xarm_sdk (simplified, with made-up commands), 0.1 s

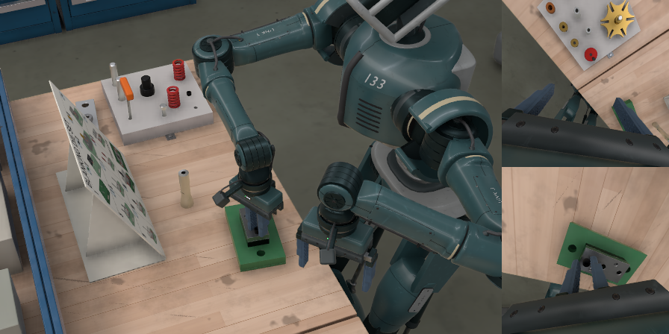R 373 56 73, -1 1 -100, 46 -89 -1, 20. L 338 360 244, -1 -2 -100, 66 -75 1, 110. Base. Camera 769 1204 1343, -24 -70 -67, -94 34 -3
right.set_servo_cartesian([372.5, 56.1, 72.8, -179.2, 0.3, 27.7])
right.set_gripper_position(155)
left.set_servo_cartesian([337.8, 360.2, 243.8, 179.5, 0.9, 41.1])
left.set_gripper_position(850)
base.move(0.0, 0.0, 0.0)

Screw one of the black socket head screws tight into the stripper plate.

right.set_servo_cartesian([372.5, 56.0, 72.8, -179.0, -0.1, 55.2])
left.set_servo_cartesian([337.8, 360.1, 243.9, 179.5, 0.9, 41.1])
base.move(0.1, 0.0, 0.0)
